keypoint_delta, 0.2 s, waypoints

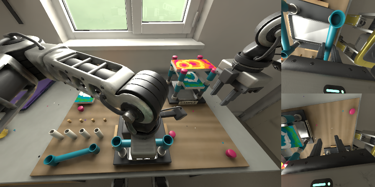R 288 252 234, 0 100 0, 14 0 -99, 42. L 4 310 96, 0 100 0, 3 0 -100, 20. Base. Head -2 45. Camera 461, 0 71 71, 100 0 0

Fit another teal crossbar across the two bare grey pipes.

L501508502500500518500500478 B500500500
